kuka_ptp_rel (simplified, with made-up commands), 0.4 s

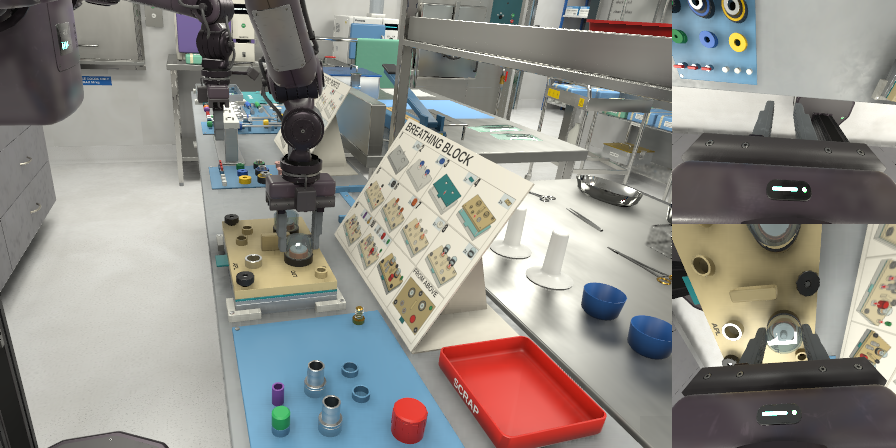R joints 103 14 -130 94 -53 10 -102, 471 -71 937, 0 0 -100, 100 1 0, 48. L joints 121 85 -129 118 -82 -1 -58, 368 389 1021, 0 0 -100, 0 -100 0, 27. Torso joints 834. Base. Camera 297 -837 1321, 27 87 -40, 96 -28 6

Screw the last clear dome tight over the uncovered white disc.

R: PTP_REL {A1 -3.11, A2 1.84, A3 4.44, A4 -0.47, A5 -4.42, A6 -3.03, A7 20.88}
R: GRIP(42.1)
L: PTP_REL {A1 0.03, A2 0.10, A3 0.02, A4 0.07, A5 -0.05, A6 -0.04, A7 -0.01}
